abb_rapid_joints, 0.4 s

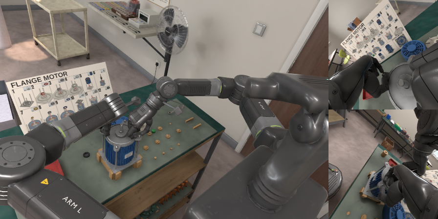R joints 94 39 -93 101 110 -54 -30, 436 -48 1044, 0 2 -100, 7 100 2, 6, tips 17 32 106, 18 62 108, 7 44 71, -10 40 63, -22 41 57. L joints 102 25 -104 98 64 -71 81, 532 55 1041, -3 0 -100, -100 -2 3, 6, tips 18 -32 106, 18 -61 107, 6 -44 74, -10 -39 65, -21 -39 59. Torso joints 349. Base. Camera -4 337 1664, 52 -59 -62, -64 -75 17
T_ROB_R: MoveAbsJ [93.6,38.9,-92.8,100.7,110.2,-54.4,-30.4], vmax, fine, tool0;
T_ROB_R: g_MoveTo 5.5;
T_ROB_R: Set_thumb [17.2,32.3,106.4];
T_ROB_R: Set_index [17.8,62.1,107.7];
T_ROB_R: Set_middle [6.8,43.6,70.9];
T_ROB_R: Set_ring [-9.5,40.5,63.2];
T_ROB_R: Set_little [-22.0,40.6,56.6];
T_ROB_L: MoveAbsJ [102.4,25.0,-103.8,97.7,64.1,-71.2,81.0], vmax, fine, tool0;
T_ROB_L: g_MoveTo 5.6;
T_ROB_L: Set_thumb [17.7,-31.9,106.0];
T_ROB_L: Set_index [18.2,-61.2,107.3];
T_ROB_L: Set_middle [6.3,-43.7,73.8];
T_ROB_L: Set_ring [-9.5,-39.4,65.4];
T_ROB_L: Set_little [-21.4,-39.1,59.5];
Set_torso [349.3];
Set_base [0.0,0.0,0.0];

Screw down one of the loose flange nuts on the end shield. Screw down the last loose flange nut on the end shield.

T_ROB_R: MoveAbsJ [87.8,25.9,-84.1,80.4,122.3,-85.0,-76.3], vmax, fine, tool0;
T_ROB_R: Set_thumb [17.0,31.8,106.4];
T_ROB_R: Set_index [18.1,62.1,108.3];
T_ROB_R: Set_middle [6.6,43.5,73.4];
T_ROB_R: Set_ring [-9.5,40.6,66.4];
T_ROB_R: Set_little [-21.0,39.6,59.6];
T_ROB_L: MoveAbsJ [101.4,12.1,-103.0,85.3,70.5,-96.5,116.9], vmax, fine, tool0;
T_ROB_L: Set_thumb [17.8,-32.0,105.9];
T_ROB_L: Set_index [18.2,-61.1,107.3];
T_ROB_L: Set_middle [6.3,-44.0,73.6];
T_ROB_L: Set_ring [-9.5,-40.4,66.4];
T_ROB_L: Set_little [-21.3,-39.1,59.7];
Set_torso [350.7];
Set_base [0.0,-0.1,0.0];
